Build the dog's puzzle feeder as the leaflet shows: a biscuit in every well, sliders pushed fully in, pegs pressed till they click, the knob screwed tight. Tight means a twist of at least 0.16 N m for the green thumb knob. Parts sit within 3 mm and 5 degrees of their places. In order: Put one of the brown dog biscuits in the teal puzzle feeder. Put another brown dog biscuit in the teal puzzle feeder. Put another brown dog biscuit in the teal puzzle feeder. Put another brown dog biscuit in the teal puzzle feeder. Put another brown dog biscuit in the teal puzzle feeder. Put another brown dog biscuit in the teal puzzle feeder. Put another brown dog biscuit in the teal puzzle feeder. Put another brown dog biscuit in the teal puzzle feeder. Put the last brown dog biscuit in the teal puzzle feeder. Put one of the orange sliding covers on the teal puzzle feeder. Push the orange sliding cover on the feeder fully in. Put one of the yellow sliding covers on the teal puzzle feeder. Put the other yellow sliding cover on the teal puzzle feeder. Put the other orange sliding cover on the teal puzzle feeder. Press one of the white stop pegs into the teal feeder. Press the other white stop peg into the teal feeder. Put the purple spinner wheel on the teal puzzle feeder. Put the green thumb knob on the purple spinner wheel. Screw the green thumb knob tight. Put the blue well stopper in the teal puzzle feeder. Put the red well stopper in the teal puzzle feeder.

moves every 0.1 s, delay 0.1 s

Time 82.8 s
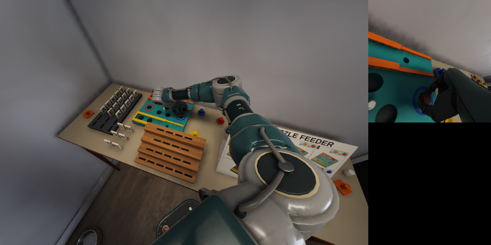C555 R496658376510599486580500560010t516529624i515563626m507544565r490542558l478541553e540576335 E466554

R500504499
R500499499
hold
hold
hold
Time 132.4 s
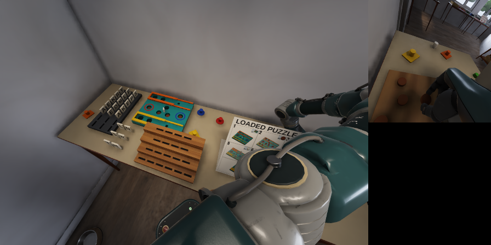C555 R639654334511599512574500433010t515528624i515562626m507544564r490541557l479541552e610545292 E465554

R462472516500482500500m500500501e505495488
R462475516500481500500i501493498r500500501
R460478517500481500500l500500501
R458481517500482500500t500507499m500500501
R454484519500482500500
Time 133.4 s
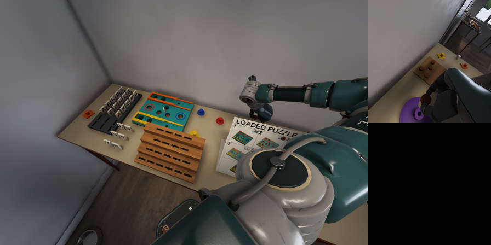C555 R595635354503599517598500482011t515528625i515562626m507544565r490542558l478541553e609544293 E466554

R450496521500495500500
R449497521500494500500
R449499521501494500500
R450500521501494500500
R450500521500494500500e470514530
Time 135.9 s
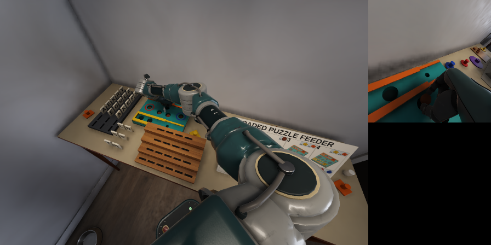C555 R474656394496598517598500521011t515528625i515562626m507544565r490542558l478541553e511579330 E466554

hold
hold
hold
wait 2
R501498497
hold
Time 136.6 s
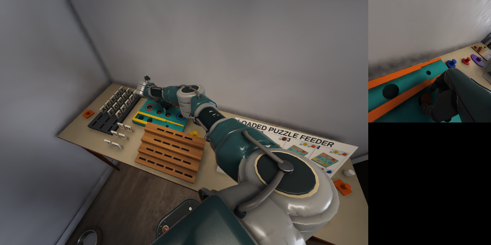C555 R474658394496598517598500521011t515528625i515562626m507544565r490542558l478541553e510581329 E465554

hold
hold
R500502497500500499500
R500504497t500505499i501496499
R501503497t500502500i500499500
Rt500499500i500501500
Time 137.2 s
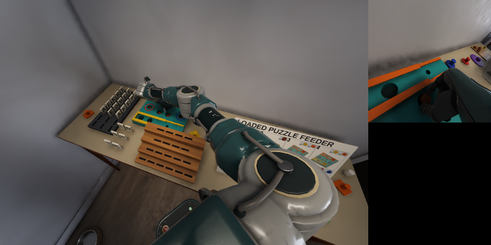C555 R474659394497598517598500521011t515528625i515562626m507544565r490542558l478541553e509582328 E465554

Rt500499500
Rt500498500i500501500
Rt500497500i500502500
Rt500497500i499503500
Rt500499500i500504500m500500502r500500502l500500502
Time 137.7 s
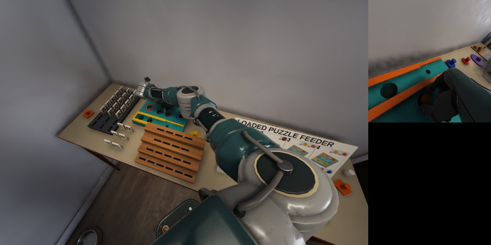C555 R474659393497598517598500521014t515526625i515564626m507545565r490542558l478541553e510582329 E466554

Rt500501500m500498504l500499504
Rm499500503l500499503
R500497498m499500502r500500502
R501491499m500500502l500500502
R505482499t500499500i500501500m500500502r500500502
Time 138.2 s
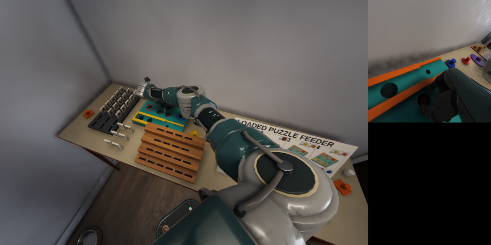C555 R474659393497598517598500521016t515525625i515568626m506544569r490542561l478540556e510582329 E466554

R515474501t500497500i500503500m500500502r500500502
R526470502m500500502r500500502l501500501
R537474499m500500502r500500502
R544480495m500500502
R548487490m500500502r500499501l500499501e554489504
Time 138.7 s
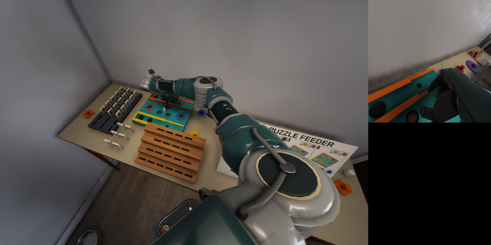C555 R485646394497598517598500521020t515522625i516571626m506543572r490542564l478540559e527576334 E466554

R551491487r500499501e554489500
R552494486e554490495
R553497485r500499501l501500500
R552498484500499500500
R552498484
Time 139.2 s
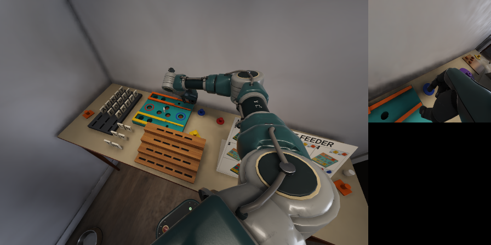C555 R512642388497598517598500521020t515522625i515572626m506543574r490541565l478539560e556570334 E466554

R552499484500499499500
R552500484
R552500483500499500500
R552500483500499500500
R552500483
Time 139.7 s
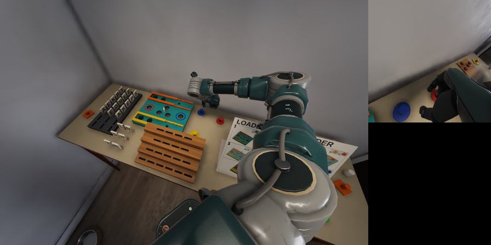C555 R541642380496598518597500523021t515522625i515572626m506543574r490540566l479539559e582565323 E466554

R552500484499499500500
R552500484499498500500
R552501483
R552501483499499499500
R552501483498499499500
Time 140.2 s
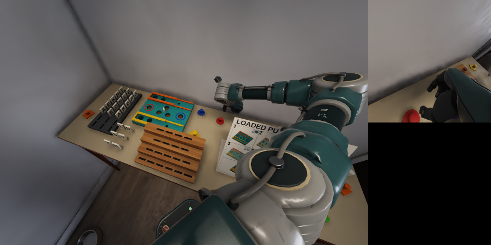C555 R569643372496599516597500525021t515522625i515572626m506543574r490540566l479539559e599555308 E466554

R552501484
R552501484499500499500e517484474
R552502483499499499500
R552503484499499500500
R553503484498499499500
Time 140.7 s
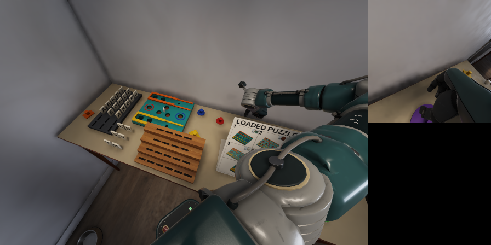C555 R594644365497599514596499526021t515522625i515572626m506543574r490540566l479539559e609545294 E466554

R552504484
R551505484499499499500
R551506485499499499500
R549506485498499499500
R544506487
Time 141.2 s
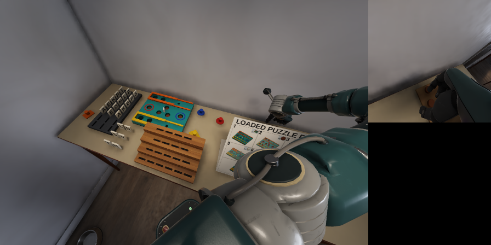C555 R626647356497599511596499528021t515522625i515572626m506543574r490540566l479539559e612539287 E466554

R531508490499500500500
R517508495499500499500
R507505498
hold
R499499499500500500500
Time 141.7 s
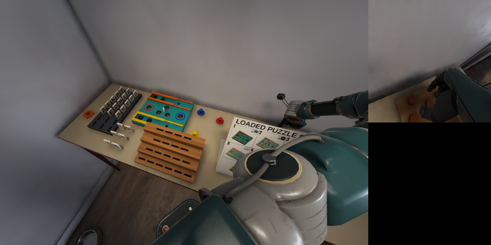C555 R641652352498600509596499529021t515522625i515572626m506543574r490540566l479539559e611539288 E465554

hold
R499499499
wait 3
R498500500
hold
hold
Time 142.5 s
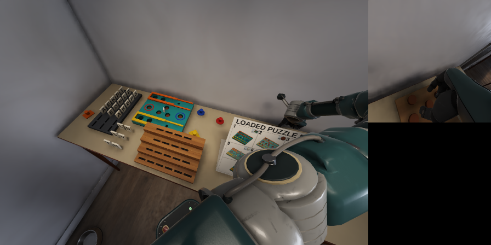C555 R641652352498600508596500529021t515522625i515572626m506543574r490540566l479539559e611539288 E466554

hold
R498505502
R497511505
R496516508
R496518509500500500500
R497518507
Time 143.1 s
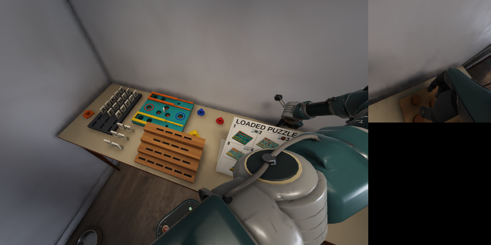C555 R640656354498600508596500529021t515522625i515572626m506543574r490540566l479539559e610542292 E466554

R498515504
R498513501
R498510499
R499505499500500500500
hold
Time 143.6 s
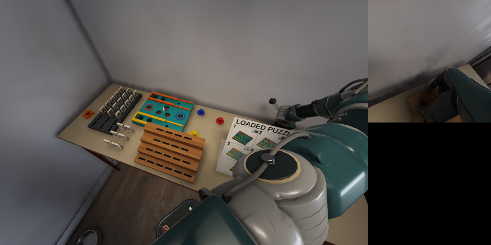C555 R639664357498600508596500529021t515522625i515572626m506543574r490540566l479539559e607548298 E466554

hold
Rt500504500i500495500
Rt500507500i500493500
Ri500493500
Rt500506500i500493500
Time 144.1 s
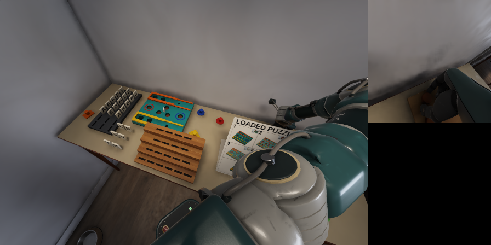C555 R639665357497600508596500529013t515527625i516567626m506543574r490540566l479539559e607548298 E466554

Rt500505500i500493500
Rt500502499i500496499
Rt500507498i501492497m500500499r500500499l500500499
Rt501512496i502489496m500500497r500500497l500500497
Rt501513496i502488496
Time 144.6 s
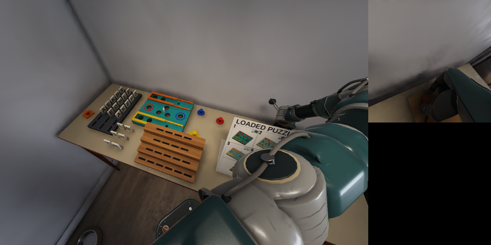C555 R639665357497600508596500529010t515528625i515562626m506544573r490540565l479539559e607548298 E466554

Rt501514496m500500497r500500497l501500497
Rm500500497r500500497l501501498
Rt501512497i502488496m500500497l501501498
Rm500500497r500500497l500500498
R499498499
